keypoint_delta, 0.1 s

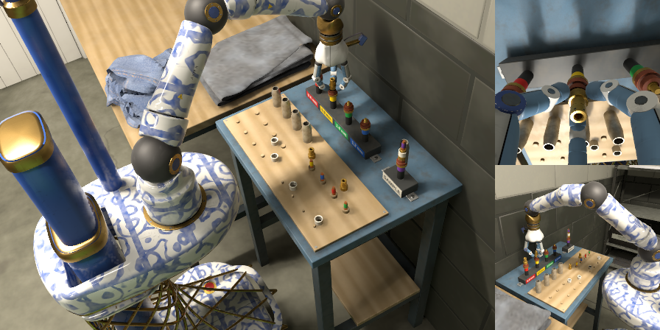R 96 994 1169, 0 100 -1, -19 -1 -98, 20, tips 0 -18 146, 16 9 147, -16 9 146. Base. Camera 1101, -11 74 67, 99 14 0

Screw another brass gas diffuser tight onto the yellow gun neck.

R500500499478500495518501507t500500500i500500500m501500500 B500500500
